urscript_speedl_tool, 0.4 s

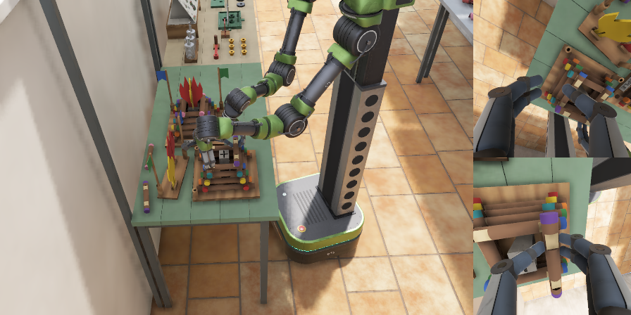R -53 1218 1309, 21 98 1, 98 -21 4, 18, tips 0 -18 144, 12 17 146, -12 17 146. L -161 1121 1109, 0 100 0, -41 0 91, 30, tips 0 24 146, 12 -23 147, -12 -23 147. Base. Camera 2203, -3 71 71, 100 4 0

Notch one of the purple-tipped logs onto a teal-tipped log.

speedl(in_tool([0.003, -0.015, 0.036, 0.00, -0.03, -0.01]), a=5) # right
rq_move(248) # right
set_thumb([0.000, -0.007, 0.004]) # right
set_index([0.000, 0.004, 0.001]) # right
set_middle([0.000, 0.005, 0.002]) # right
speedl(in_tool([0.000, 0.000, 0.000, 0.00, 0.00, 0.00]), a=5) # left
rq_move(194) # left
set_thumb([0.000, 0.000, 0.000]) # left
set_index([0.000, 0.000, 0.000]) # left
set_middle([0.000, 0.000, 0.000]) # left
set_base([0.000, 0.000, 0.000])
